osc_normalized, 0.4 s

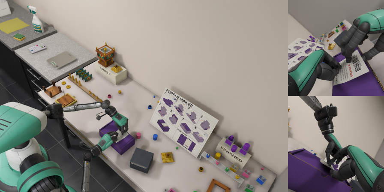R 525 -46 949, 81 12 -58, 57 8 82, 24, tips 15 25 125, 24 64 126, 6 64 125, -10 40 64, -21 39 58. L 599 -37 933, 7 -24 -97, -30 92 -25, 0, tips 15 -47 121, 25 -49 125, 4 -45 122, -10 -42 58, -22 -41 53. Base. Camera 48 -853 2267, 46 53 -71, 79 -62 5

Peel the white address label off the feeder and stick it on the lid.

[-0.136, -0.019, 0.028, 0.000, 0.000, 0.000, 0.56, -0.003, 0.023, 0.000, -0.001, 0.006, -0.001, 0.000, 0.000, 0.000, 0.001, 0.000, 0.007, 0.000, 0.000, 0.000, 0.000, 0.000, 0.000, 0.000, 0.000, 0.000, 0.99, 0.011, -0.076, -0.046, -0.021, 0.051, -0.035, 0.000, 0.033, -0.025, 0.001, -0.007, -0.011, 0.004, 0.000, -0.009, 0.000, 0.000, 0.000]
